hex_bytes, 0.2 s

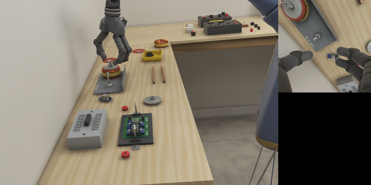R -146 357 1162, -16 99 1, 77 13 -63, 54, tips 0 -39 163, 15 37 165, -15 38 165. Camera 494, -4 40 92, 100 9 0

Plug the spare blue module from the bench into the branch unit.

5DD8BF85070289E78FA48800800800800800800800800800
